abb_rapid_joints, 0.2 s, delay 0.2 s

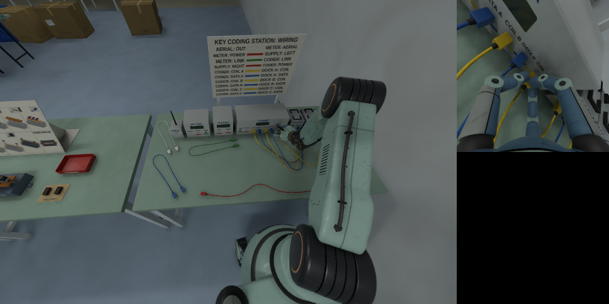R joints 29 57 102 140 42 -92, 603 -238 52, 81 1 -59, 19 -95 24, 5, tips 0 -15 145, 1 1 139, -13 7 145. Torso joints 307. Base. Head -11 56. Camera 38 196 767, 54 -11 -83, -19 -98 0
MoveAbsJ [29.3,56.7,102.3,139.6,41.8,-91.6], vmax, fine, tool0;
g_MoveTo 4.8;
Set_thumb [0.0,-15.0,145.0];
Set_index [1.2,0.5,138.8];
Set_middle [-13.2,7.1,145.2];
Set_torso [307.3];
Set_base [0.0,0.0,0.0];
Set_head [-11.2,56.3];

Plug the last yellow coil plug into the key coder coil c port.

MoveAbsJ [28.7,57.6,99.5,139.1,40.3,-90.1], vmax, fine, tool0;
g_MoveTo 14.3;
Set_thumb [0.0,9.0,130.0];
Set_index [-13.8,-8.5,125.8];
Set_middle [14.8,-13.9,121.2];
Set_base [0.1,0.0,0.0];
